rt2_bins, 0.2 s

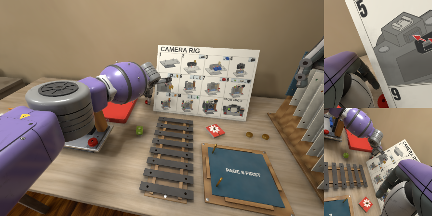R 388 -272 320, 0 0 -100, 76 64 0, 22, tips 15 21 124, 15 72 125, 6 43 74, -10 40 66. L 753 74 30, 7 2 -100, -94 -34 -7, 26, tips 15 -18 124, 15 -75 125, 6 -44 74, -10 -40 66. Base. Head 0 40. Camera 189 0 440, 77 0 -64, 0 -100 0

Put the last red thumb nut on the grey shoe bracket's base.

0 128 128 128 128 128 128 197 128 128 128 128 128 128 128 128 128 128 128 128 128 128 121 128 128 128 185 128 128 128 128 128 128 128 128 128 128 128 128 128 128 128 128 128
